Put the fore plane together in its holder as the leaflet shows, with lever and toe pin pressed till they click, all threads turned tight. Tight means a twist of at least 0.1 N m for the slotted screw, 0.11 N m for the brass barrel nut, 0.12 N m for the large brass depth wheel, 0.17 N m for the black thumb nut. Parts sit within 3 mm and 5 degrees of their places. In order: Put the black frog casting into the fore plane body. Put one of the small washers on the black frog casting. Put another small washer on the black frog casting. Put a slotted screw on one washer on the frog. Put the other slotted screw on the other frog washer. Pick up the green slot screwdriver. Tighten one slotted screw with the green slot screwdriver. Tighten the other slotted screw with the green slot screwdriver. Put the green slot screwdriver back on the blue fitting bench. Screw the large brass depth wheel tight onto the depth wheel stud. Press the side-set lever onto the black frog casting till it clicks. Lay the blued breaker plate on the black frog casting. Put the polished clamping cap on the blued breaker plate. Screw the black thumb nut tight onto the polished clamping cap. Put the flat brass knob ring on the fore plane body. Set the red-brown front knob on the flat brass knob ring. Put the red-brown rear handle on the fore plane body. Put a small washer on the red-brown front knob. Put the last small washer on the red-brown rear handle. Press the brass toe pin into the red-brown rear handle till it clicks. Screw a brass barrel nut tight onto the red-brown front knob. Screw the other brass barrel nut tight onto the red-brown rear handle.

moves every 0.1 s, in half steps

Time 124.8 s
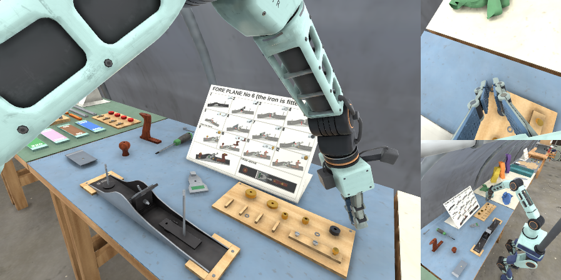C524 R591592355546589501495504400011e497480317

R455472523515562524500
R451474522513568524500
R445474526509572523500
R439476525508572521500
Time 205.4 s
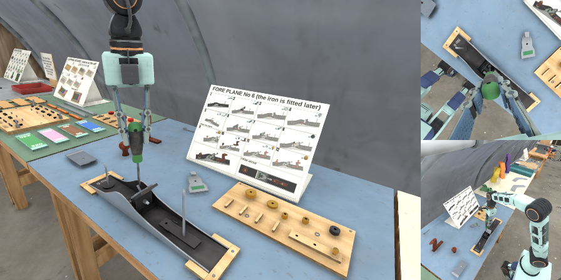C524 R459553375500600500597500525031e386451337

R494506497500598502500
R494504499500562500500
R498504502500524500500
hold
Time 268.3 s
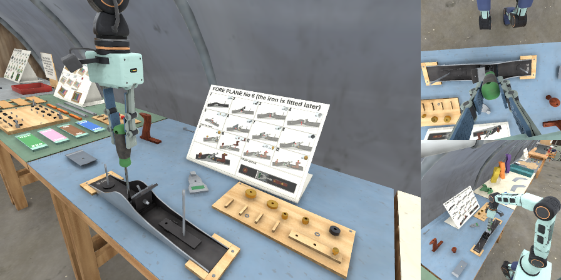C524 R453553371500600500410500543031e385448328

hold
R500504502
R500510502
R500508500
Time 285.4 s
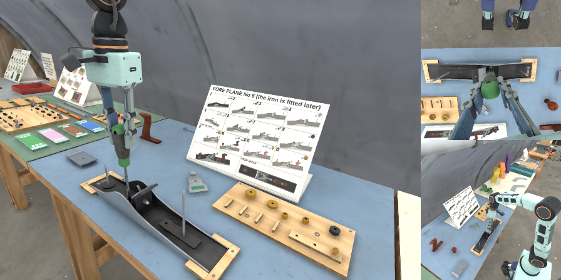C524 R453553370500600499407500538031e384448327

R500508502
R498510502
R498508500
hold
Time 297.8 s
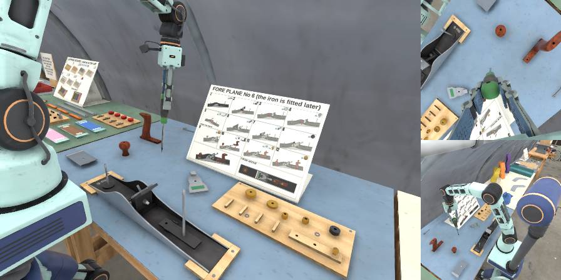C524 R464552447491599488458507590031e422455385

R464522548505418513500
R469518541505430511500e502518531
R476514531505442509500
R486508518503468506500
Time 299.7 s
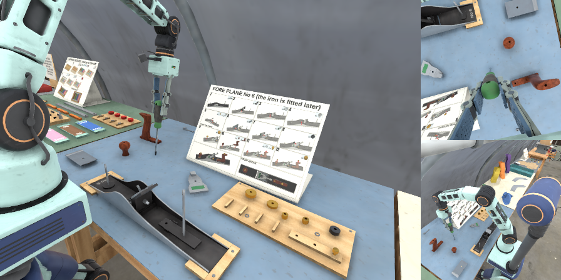C524 R457560455490598486419500558031e424460393

hold
hold
R517508522
R533518544
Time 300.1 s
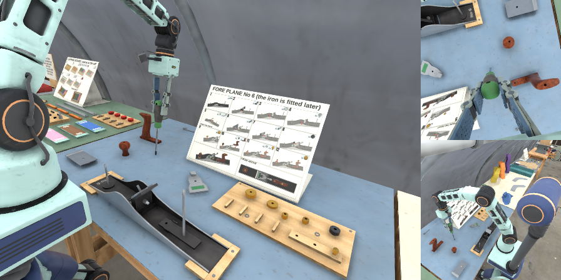C524 R458560455490598486419500558031e424461395

R541530557
R541538557
R538546553
R534552550
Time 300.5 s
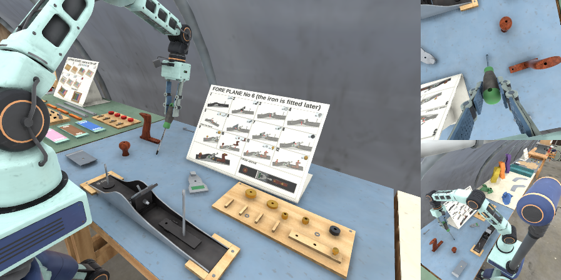C524 R467566469490598485419501558032e431473407

R533558546
R529562542
R528564538
R522566533
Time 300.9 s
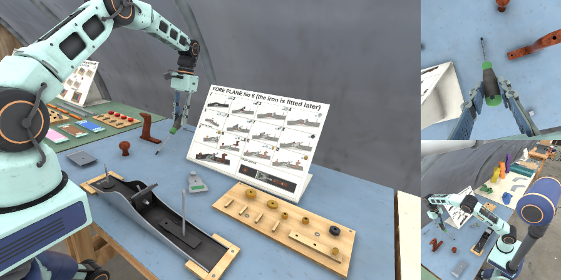C524 R474579478490598485419500558031e437487416

R519570528
R515568522
R510556515
R507542509
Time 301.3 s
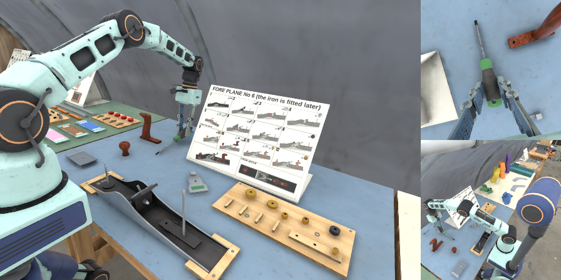C524 R477593483490598485419500558032e441498421

R505532505
R504526502
R502516502
hold
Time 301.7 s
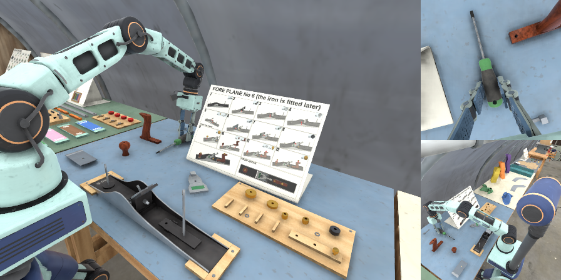C524 R478598483490598485419500558032e442501422

hold
R500500500
hold
hold
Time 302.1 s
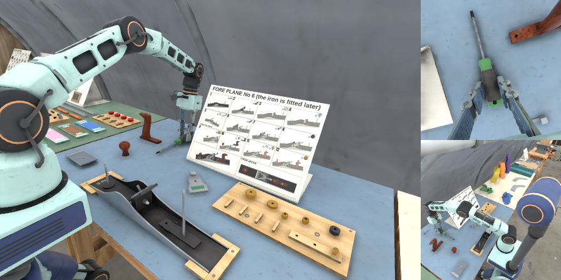C524 R478598483490598485419500558032e442501422

hold
R500500500500500500513
hold
hold
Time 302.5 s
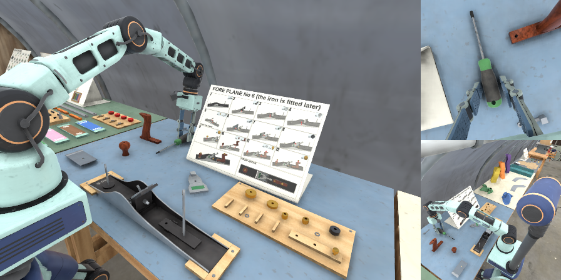C524 R478598483490598485419500558045e442501422

hold
hold
hold
R503474504
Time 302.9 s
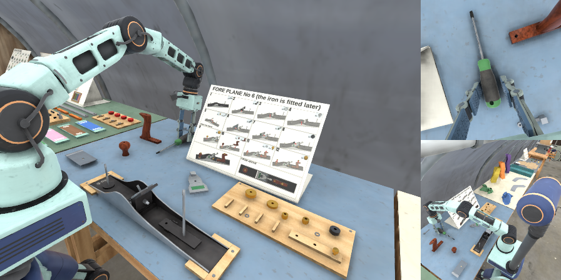C524 R478598483490598485419500558045e442501422

R505450505
R500444484500496498500
R493456455498494498500
R484466428496492498500
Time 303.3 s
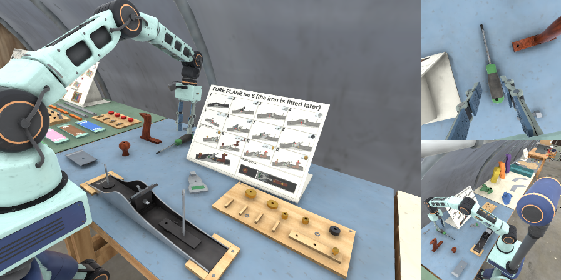C524 R477587477492598485417502556045e440492418

R481478407494488497500
R478484399493488495500
R478484397491484493500
R484484397485472490500
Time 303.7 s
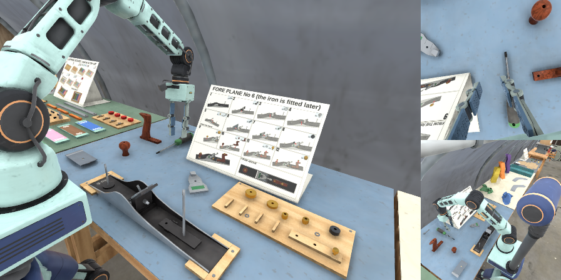C524 R473584458497598481412507548045e432474407

R490484396477456487500
R504488402467446488500
R523494408461442487500
R552504420463450490500
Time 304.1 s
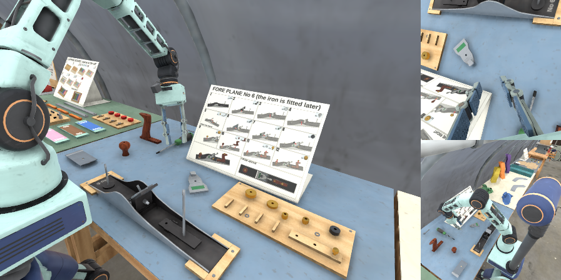C524 R476581434519590461403523504045e425466401

R573512426466458494500
R584518434468464496500
R586518438470468496500e515528526
R582516439470470496500
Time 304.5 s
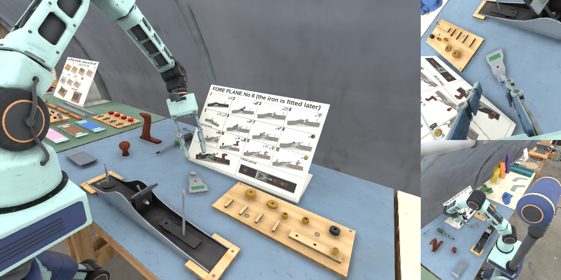C524 R494585419534579448406522473045e427470405

R584516436468470498500
R584516436468472500500
R584518438468474500500
R584516438468474500500
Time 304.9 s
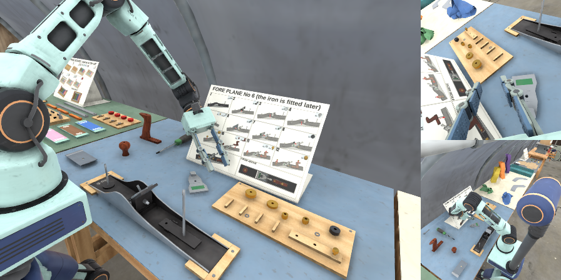C524 R513588406545565438414512450045e433477410

R582516439468476500500
R566514450472480501500
R546510465480486502500
R526504481490492501500
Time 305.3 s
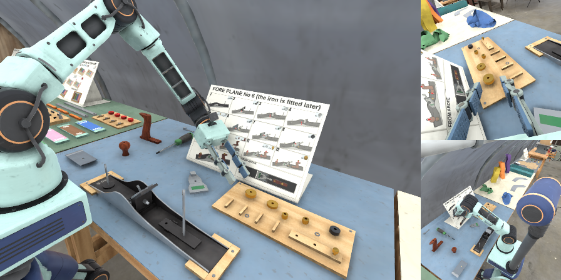C524 R526591396552553433421500438045e439486415

hold
hold
hold
hold
hold
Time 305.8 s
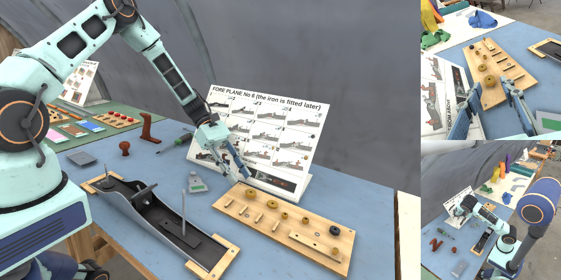C524 R526591396553553434422500437045e439486415

R513510490500500500503
R525520479
R529524473
R525522475
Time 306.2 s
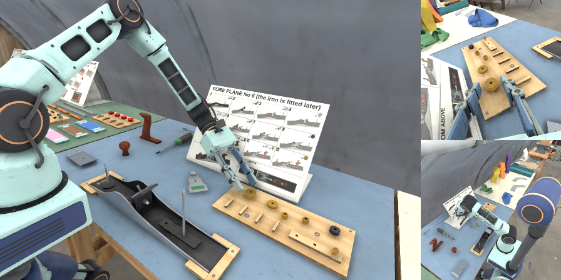C524 R531595391553553433422500438048e442489415

R519520478
R514516482500500498500
R509508489
hold
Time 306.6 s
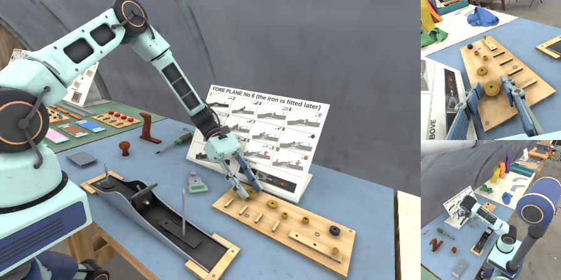C524 R534598388553553434422500438048e445492416

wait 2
R500500500
R500500500500500500460
R500500500500500500460
R500500500500500500460
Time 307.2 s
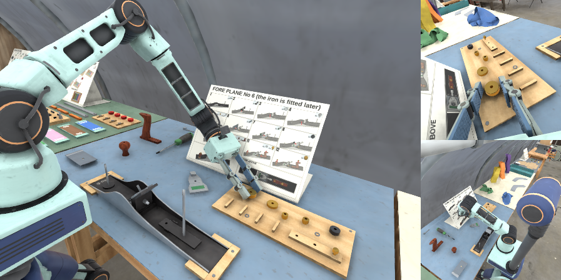C524 R534598388553553434422500438040e445492416

R500500500500500500460
hold
hold
R500496500
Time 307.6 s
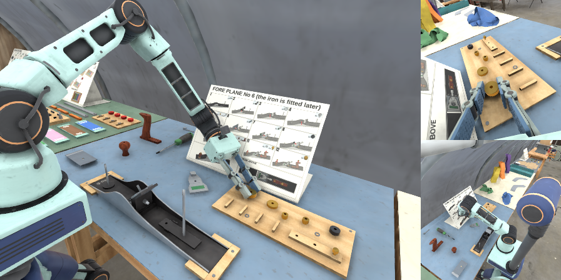C524 R534598388553553434422500438029e445492416

R497478506
R494454513
R488434531
R484424546
